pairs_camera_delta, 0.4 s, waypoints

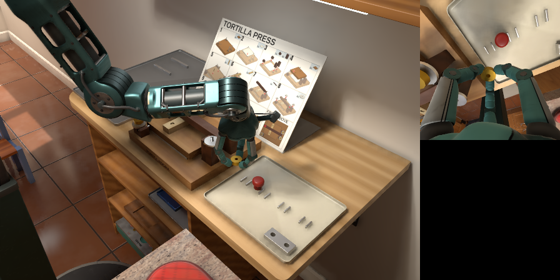R 70 51 970, 1 79 61, -31 59 -75, 23, tips 0 -21 153, 15 9 152, -18 10 153. Base. Camera 723, -1 -79 -61

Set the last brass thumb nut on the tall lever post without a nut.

position x=-9 y=-43 z=-26 rotation rx=-0.1 ry=-0.6 rz=-1.0 grip=-15 thumb thumb_x=+0 thumb_y=+12 thumb_z=-5 index index_x=-9 index_y=-6 index_z=-5 middle middle_x=+12 middle_y=-11 middle_z=-7 | base forward=+0 left=+0 turn_left=+0.0
